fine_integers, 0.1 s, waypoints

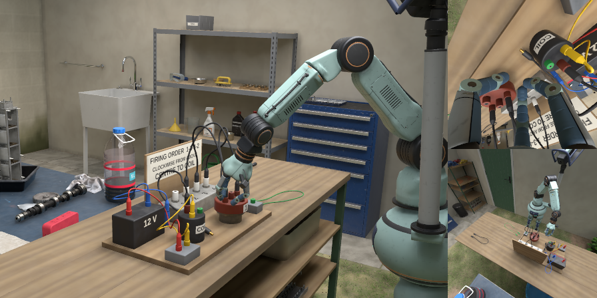R 510 299 991, 42 -4 -90, 89 22 41, 20, tips 0 -34 147, 9 5 147, -8 5 147. Base. Camera -187 1554 1491, 48 -85 -24, -87 -50 3
50988,29866,99062,17259,21461,3396,1974,0,-3406,14655,876,493,14672,-822,474,14653,0,0,0

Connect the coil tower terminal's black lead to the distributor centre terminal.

51137,29579,98260,20960,19215,4646,1950,0,-3425,14659,872,498,14666,-815,493,14681,15,20,5
